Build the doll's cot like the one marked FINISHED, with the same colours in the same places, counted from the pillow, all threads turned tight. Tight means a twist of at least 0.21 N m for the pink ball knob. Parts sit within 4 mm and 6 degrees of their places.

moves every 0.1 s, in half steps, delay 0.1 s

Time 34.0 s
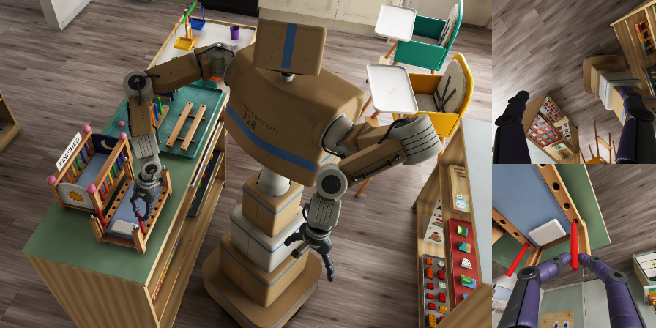C549 R418818458476594476572501430007t500488646i500512647e422726521 L552759385500600500428500570126t500575646i500426647e599665410

R500530504e500518504
R500536504
R501524503
hold
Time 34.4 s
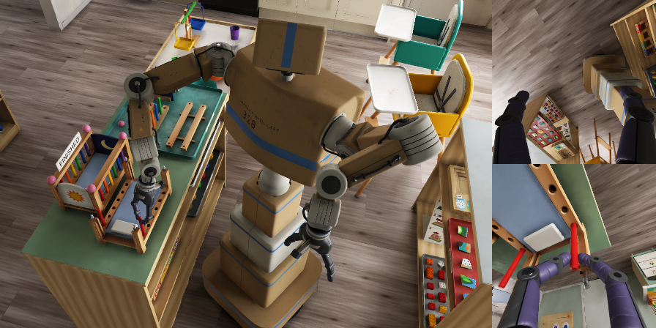C549 R418824458478594474572498430007t500488646i500512647e423729521 L552759386500600500428500570126t500575646i500426647e599664409

R501498503
hold
Rt500506498i500489496
Rt500502499i500496498
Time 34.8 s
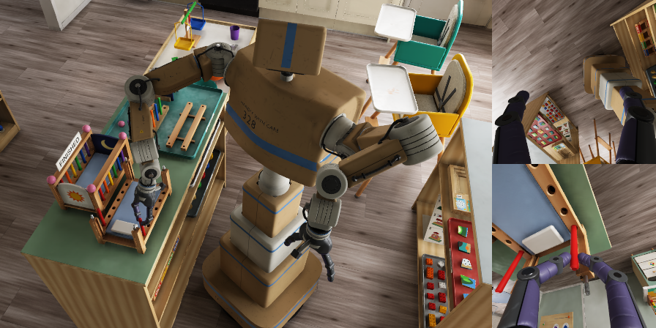C549 R418825458478594474572498430007t500488646i500512647e423730521 L552759385500600500428500570126t500575646i500426647e599664410

Rt500499500i500501500
Rt500497500i500503500
Rt500497500i500503500
hold
Ri500502500
Rt500499500
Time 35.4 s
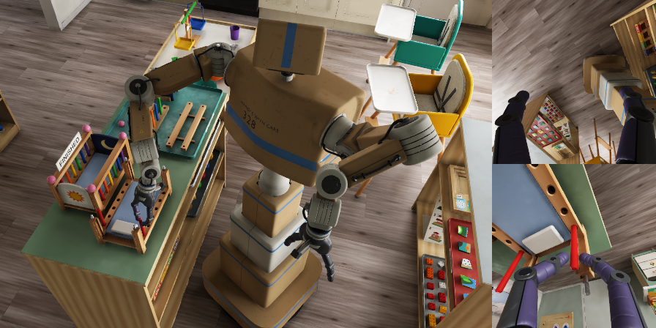C549 R418825458478594474572498430015t500484646i500516647e423730521 L552759385500600500428500570126t500575646i500426647e599664409

R501496503t500496500i500504500
R501484503t500494500i500505500
R501470503
R501454503
R501444503
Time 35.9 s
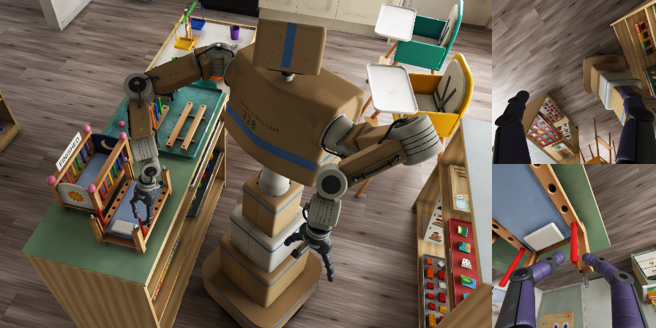C549 R418821458477594474572498430025t500479646i500520647e422728522 L552759385500600500428500570126t500575646i500426647e599664409

R501448503
R501464503
R501482503
hold
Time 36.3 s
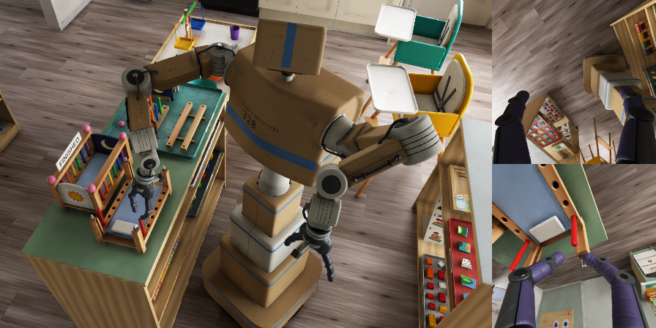C549 R418813458477594474572498430026t500478646i500521647e421723523 L552759385500600500428500570126t500575646i500426647e599664409

hold
hold
R501494503 L501492503e491492500
R501480503e498518510 L501480503e487474505
R501464503e499524517 L501464503e486458507
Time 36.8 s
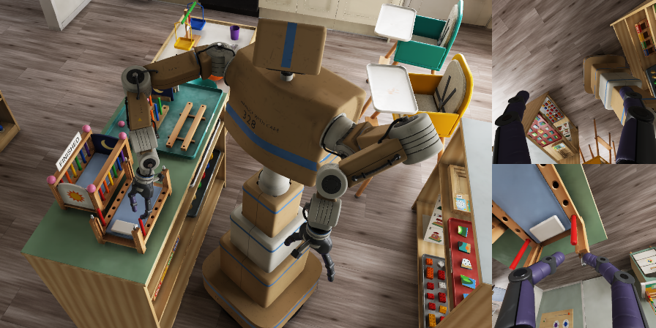C549 R418812457477594474572498430026t500478646i500521647e421722523 L552758385500600500428500569126t500575646i500426647e599664410

R499456506e501518516 L500454504e489452504
R500456504e506506510 L500454504e492456498
R501464503e507510508 L501464503e493466497
Re507518503 L501482503
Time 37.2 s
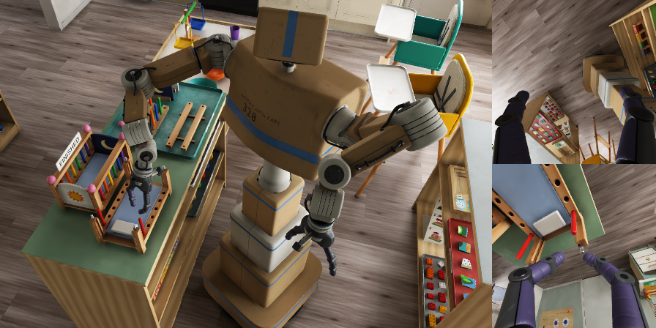C549 R418803458478594474572498430026t500478646i500521647e421725526 L552749385500600500428500570126t500575646i500426647e598655411

hold
hold
hold
hold
R499498526
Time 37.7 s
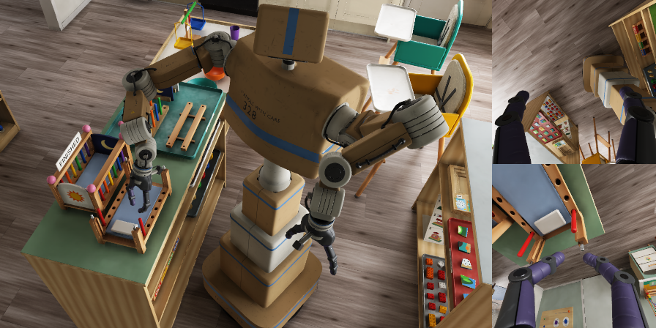C549 R418802458478594474572498430026t500478646i500521647e422728527 L552749385500600500428500570126t500575646i500426647e598653411

R497502552
R494508582
R493512603
R492514616
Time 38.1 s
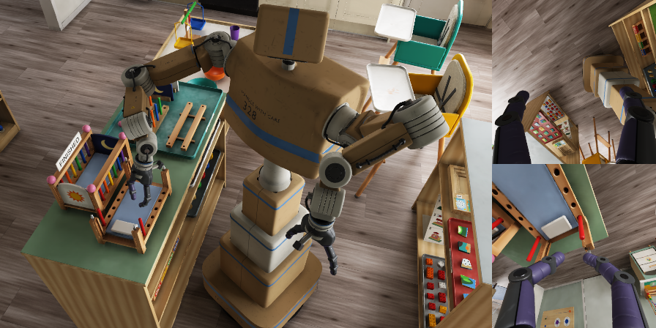C549 R418803466477594474572498430026t500478646i500521647e420729535 L552749385500600500428500570126t500575646i500426647e598653411

R493514618
R493514618e496490615
R492514616
R492514616
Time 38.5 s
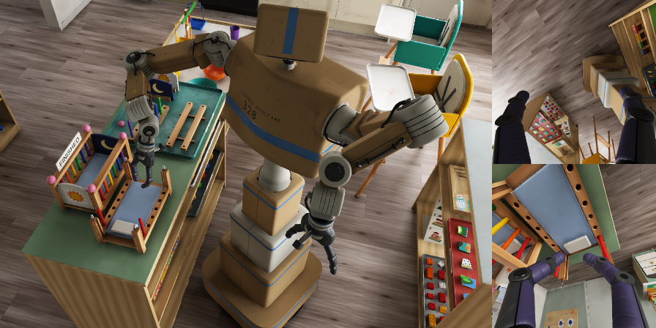C549 R416807490477594474572498430026t500478646i500521647e417729558 L552748386500600500428500570126t500575646i500426647e598653411

R493514616
R492512614
R493514616
R492514616
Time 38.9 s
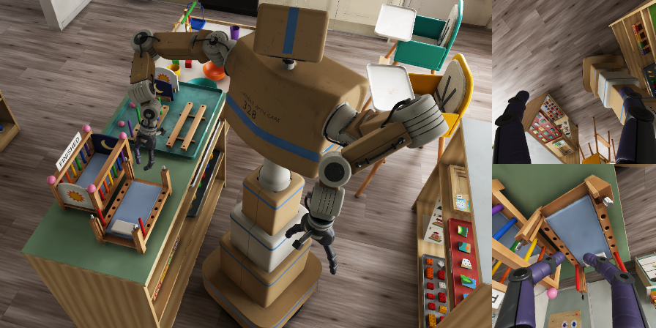C549 R414810513477594474572498430026t500478646i500521647e422724582 L552748386500600500428500570126t500575646i500426647e598653411

R493512616
R493512616
R494512615
R492514614501500503500
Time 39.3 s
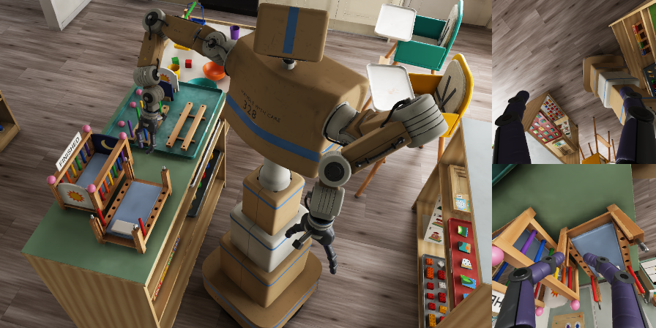C549 R412813537478594474572498430026t500478646i500521647e431714600 L552748386500600500428500570126t500575646i500426647e598653411

R492514614
R494514615
R493512616e527468522
R492512614e523480517
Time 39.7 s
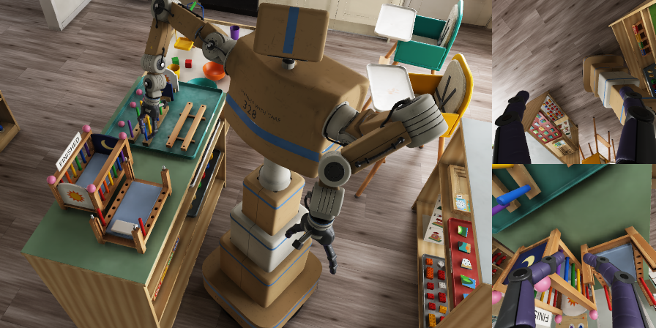C549 R410817561477594475572499430026t500478646i500521647e438704608 L552748386500600500428500570126t500575646i500426647e597653411

R492512614e518486513
R493512612
R496512611
R495512613
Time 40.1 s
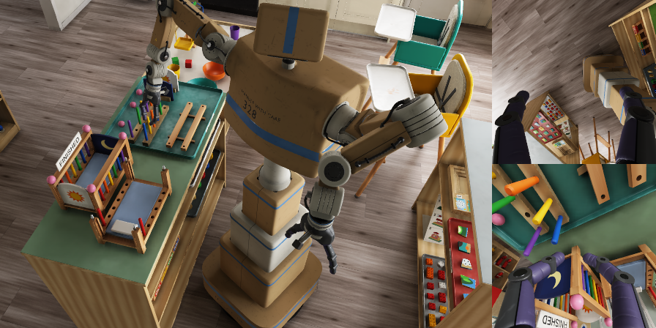C549 R407820584477594474572499430026t500478646i500521647e442701611 L552748386500600500428500570126t500575646i500426647e597653411

R495512604 L504498500
R497508581502500501500
R499504553
R501500525
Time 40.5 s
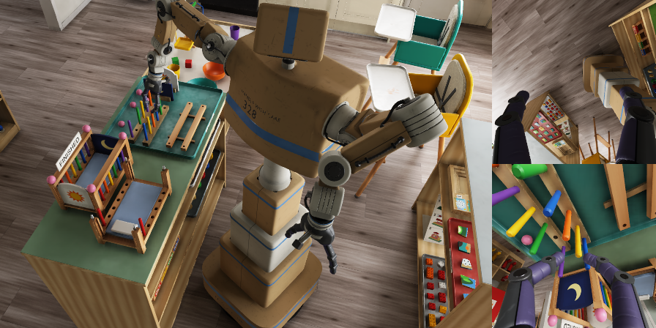C549 R406823605477594475572499431026t500478646i500521647e441704610 L552748386500600500428500570126t500575646i500426647e597653411

hold
R503498499
hold
R503502499t500504500i500496500
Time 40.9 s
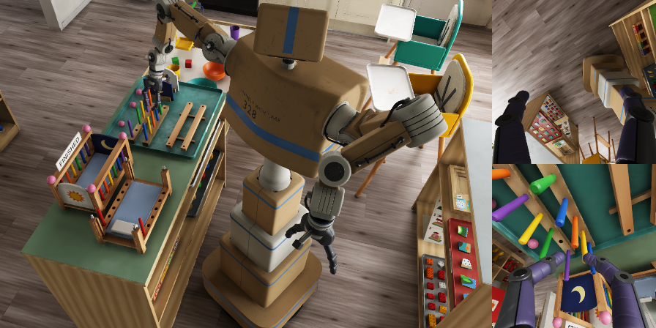C549 R406823608477594475572499430026t500478646i500521647e441705610 L552748386500600500428500570126t500575646i500426647e597653411

R506522501t500504499i500494498
R508544502t500504500i500497500
R505546503t500503499i500495499
R504534500t500503501i500497501
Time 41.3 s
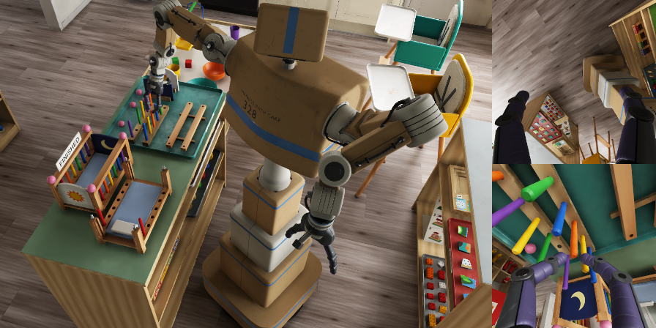C549 R406829608477594475572499430018t500482646i500517646e438710608 L552748386500600500428500570126t500575646i500426647e597653411

R504516500t500504500i500496500
R504506500t500504501i500496501
Rt500505500i500495500
Rt500502500i500495500
